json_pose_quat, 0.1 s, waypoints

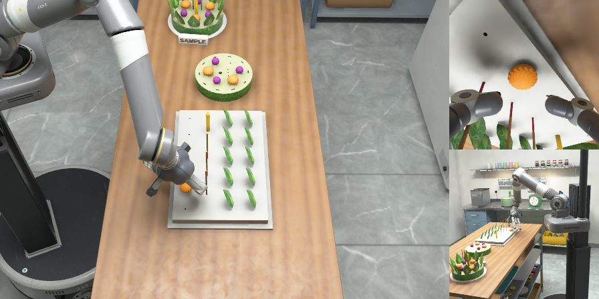R 419 -453 76, 30 18 -94, -45 89 3, 45, tips 0 -35 158, 30 125 157, 0 33 160, -30 124 157. Base. Camera 183 -1234 1293, 25 55 -80, 92 -40 1
{"arm": {"position": [0.419, -0.453, 0.076], "rotation": [0.167, -0.225, 0.958, 0.052], "gripper": 0.045, "thumb": [0.000, -0.035, 0.158], "index": [0.030, 0.125, 0.157], "middle": [0.000, 0.033, 0.160], "ring": [-0.030, 0.124, 0.157]}, "base": [0.000, 0.000, 0.000]}

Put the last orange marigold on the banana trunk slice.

{"arm": {"position": [0.419, -0.453, 0.058], "middle": [0.000, 0.034, 0.160], "ring": [-0.030, 0.125, 0.157]}}
